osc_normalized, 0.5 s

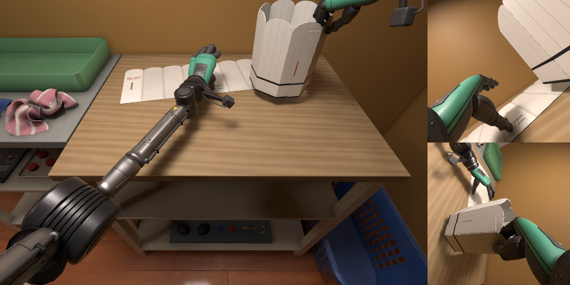R 734 -280 1013, 54 -15 -83, 40 91 9, 0, tips 16 41 124, 21 53 125, 4 52 125, -13 50 121, -28 50 109. L 809 -4 857, 78 -21 -59, -57 15 -81, 95, tips 14 5 125, 21 -106 124, 4 -106 125, -13 -107 122, -28 -104 102. Base. Head 0 36. Camera 178 0 1214, 67 0 -75, 0 -100 0

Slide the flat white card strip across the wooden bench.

[0.000, 0.000, 0.000, 0.000, 0.000, 0.000, 1.00, 0.000, 0.000, 0.000, 0.000, 0.000, 0.000, 0.000, 0.000, 0.000, 0.000, 0.000, 0.000, 0.000, 0.000, 0.000, -0.570, -0.002, -0.005, 0.000, 0.000, 0.000, -1.00, 0.006, 0.042, -0.018, 0.000, 0.000, 0.000, 0.000, 0.000, 0.000, 0.000, 0.000, 0.000, 0.000, 0.000, 0.000, 0.003, -0.001, 0.000, 0.000, 0.000]
